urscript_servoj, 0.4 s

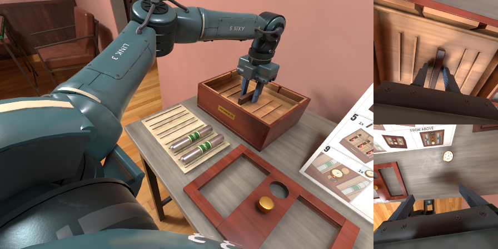R joints -5 121 35 124 -49 93 -133, 299 -280 233, 1 0 -100, 0 -100 0, 110. L joints 106 32 -113 61 -71 84 18, 593 265 80, 0 0 -100, -14 -99 0, 37. Torso joints 266. Base. Head 45 42. Camera 88 59 401, 53 53 -67, 71 -71 0
servoj([-0.0895, 2.1142, 0.6195, 2.1654, -0.8527, 1.6220, -2.3231]) # right
rq_move(0) # right
servoj([1.8555, 0.5579, -1.9745, 1.0702, -1.2396, 1.4694, 0.3072]) # left
rq_move(169) # left
set_torso([0.266])
set_base([0.000, 0.000, 0.0000])
set_head([0.7861, 0.7326])

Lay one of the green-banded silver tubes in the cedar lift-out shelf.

servoj([1.9283, 0.5514, -1.9473, 1.0468, -1.2192, 1.5641, 0.2974]) # left
set_base([0.000, 0.000, -0.0004])
